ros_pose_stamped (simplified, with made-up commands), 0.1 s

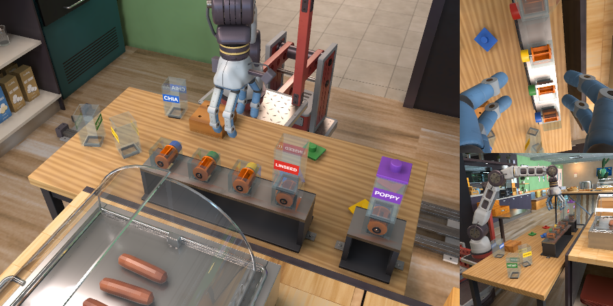R 847 290 271, 6 6 -100, 100 -2 6, 72, tips 18 -44 146, 18 44 146, -18 44 146, -18 -44 146. Base. Camera 1538 699 865, -65 -40 -65, -52 86 -1
pose: {position: {x: 0.8470, y: 0.2899, z: 0.2715}, orientation: {x: 0.715, y: 0.698, z: 0.044, w: 0.001}}
gripper: {position: 0.0722}
thumb: {thumb_x: 0.0184, thumb_y: -0.0443, thumb_z: 0.1460}
index: {index_x: 0.0184, index_y: 0.0438, index_z: 0.1461}
middle: {middle_x: -0.0184, middle_y: 0.0438, middle_z: 0.1464}
ring: {ring_x: -0.0184, ring_y: -0.0439, ring_z: 0.1463}
base: {forward: 0.0000, left: 0.0000, turn_left: 0.000}

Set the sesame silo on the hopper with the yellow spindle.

pose: {position: {x: 0.8443, y: 0.2339, z: 0.2544}, orientation: {x: 0.742, y: 0.670, z: 0.032, w: 0.000}}
gripper: {position: 0.0734}
thumb: {thumb_x: 0.0184, thumb_y: -0.0448, thumb_z: 0.1460}
index: {index_x: 0.0184, index_y: 0.0446, index_z: 0.1461}
middle: {middle_x: -0.0184, middle_y: 0.0445, middle_z: 0.1464}
ring: {ring_x: -0.0184, ring_y: -0.0446, ring_z: 0.1463}
